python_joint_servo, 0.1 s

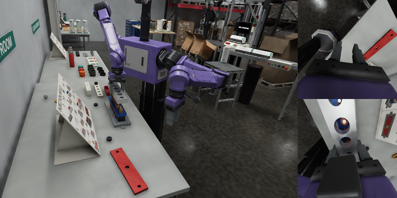R joints 150 -6 51 116 -16 -51 24, 329 38 154, 0 0 -100, 87 -50 0, 58. L joints 150 98 41 111 -47 -128 -27, 402 469 179, 0 0 -100, 100 0 0, 35. Torso joints 782. Base. Camera 1070 808 635, -73 -52 -44, -61 79 8
right.servo_j([2.615, -0.103, 0.895, 2.018, -0.272, -0.898, 0.414])
right.gripper.move(0.058)
left.servo_j([2.610, 1.704, 0.716, 1.945, -0.812, -2.230, -0.478])
left.gripper.move(0.035)
torso.move(0.782)
base.move(0.000, 0.000, 0.000)

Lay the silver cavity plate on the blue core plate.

right.servo_j([2.599, -0.131, 0.876, 2.024, -0.302, -0.839, 0.414])
right.gripper.move(0.048)
left.servo_j([2.610, 1.706, 0.717, 1.946, -0.813, -2.232, -0.477])
